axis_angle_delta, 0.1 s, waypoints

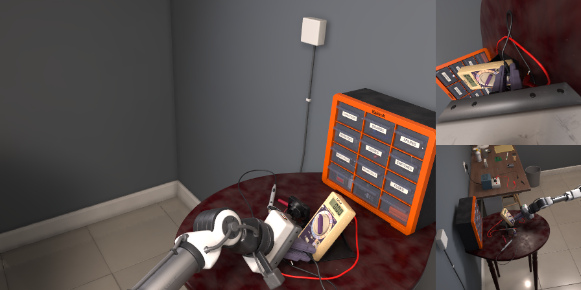R 843 428 775, 68 51 -52, -44 -28 -85, 9. Camera 813 -228 1320, -20 87 -44, 97 22 1

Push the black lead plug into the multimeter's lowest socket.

position: 0.2 0.2 -1.9; rotation: -0.56 0.81 -0.18 2.7; gripper: 0.0
